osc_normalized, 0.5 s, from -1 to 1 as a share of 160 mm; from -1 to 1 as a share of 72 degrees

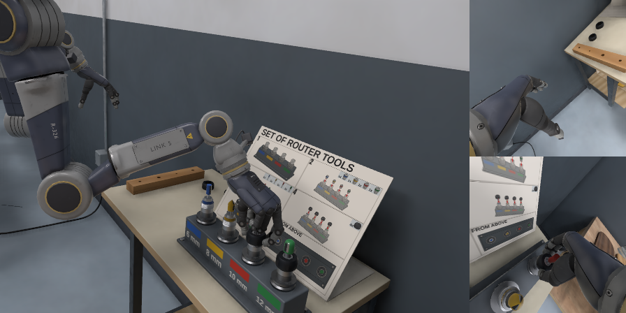R 439 -476 132, 1 0 -100, 42 -91 0, 34, tips 15 21 124, 24 69 125, 6 71 126, -10 40 59, -21 40 53. L 384 339 219, 0 0 -100, -98 19 0, 96, tips 15 12 123, 21 -106 124, 4 -106 125, -13 -107 122, -28 -104 102. Base. Camera -28 -929 529, 61 72 -34, 78 -61 11

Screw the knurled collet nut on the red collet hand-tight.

[-0.003, -0.001, 0.003, -0.004, -0.002, -0.782, 0.29, -0.006, -0.085, 0.017, 0.007, 0.058, 0.012, 0.002, 0.077, 0.020, 0.000, 0.000, 0.000, -0.007, 0.001, -0.002, 0.000, -0.002, 0.001, 0.000, 0.000, 0.000, -1.00, 0.000, 0.000, 0.000, 0.000, 0.000, 0.000, 0.000, 0.000, 0.000, 0.000, 0.000, 0.000, 0.000, 0.000, 0.000, 0.000, 0.000, 0.000]
